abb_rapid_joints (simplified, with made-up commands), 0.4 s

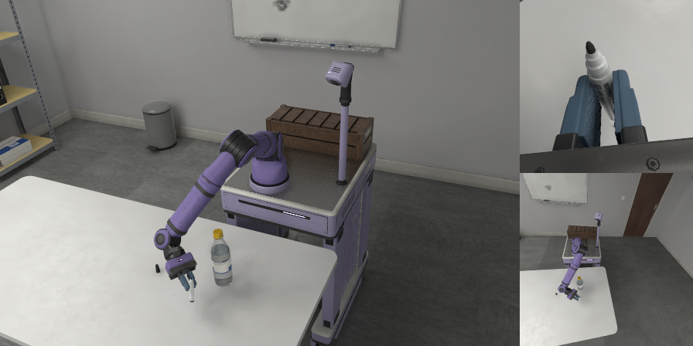R joints -16 59 -36 95 -70 -77 -139, 963 -20 983, 46 75 -47, 86 -51 2, 14. Camera 1875 779 2128, -75 -41 -52, -45 89 -5
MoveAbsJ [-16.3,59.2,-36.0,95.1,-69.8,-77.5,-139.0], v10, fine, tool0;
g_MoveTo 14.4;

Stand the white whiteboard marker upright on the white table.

MoveAbsJ [-6.9,64.0,-32.0,97.3,-65.8,-89.6,-147.9], v300, fine, tool0;
g_MoveTo 7.0;
